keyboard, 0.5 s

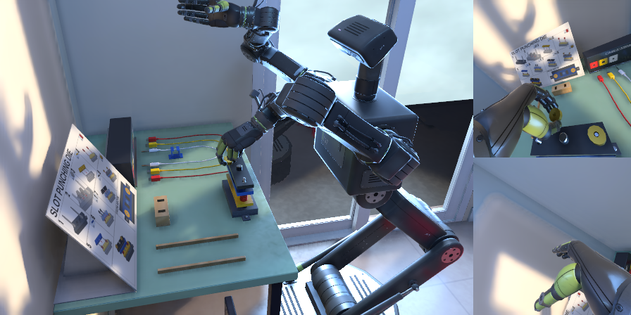R -116 251 1210, -72 -17 -67, -68 -2 73, 96, tips 15 -12 123, 21 106 124, 4 106 125, -13 107 122, -28 104 102. L -23 653 1054, -25 96 11, 86 16 48, 21, tips 15 -26 124, 24 -63 125, 6 -61 126, -10 -41 56, -22 -42 51. Camera 815, 0 52 85, 100 0 0

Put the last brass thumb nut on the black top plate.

L> d38 r5 s41 k1 q28 l14 x15 ring 0 -2 -1
